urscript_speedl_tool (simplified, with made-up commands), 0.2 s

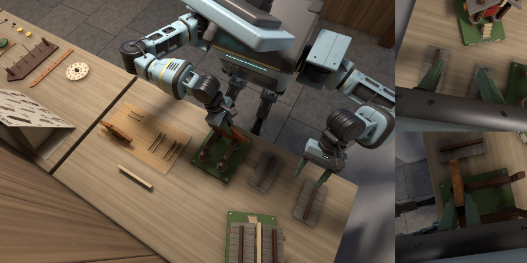R 82 798 407, 41 88 -25, -53 1 -85, 14. L 317 763 207, -27 84 -48, -87 0 49, 60. Base. Camera 969, -5 89 45, 100 5 0

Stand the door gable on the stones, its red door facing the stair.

right: speedl(in_tool([-0.010, -0.001, 0.021, 0.00, 0.00, 0.00]), a=5)
right: rq_move(238)
left: speedl(in_tool([0.000, 0.000, 0.000, 0.00, 0.00, 0.00]), a=5)
left: rq_move(116)
set_base([0.000, 0.000, 0.00])
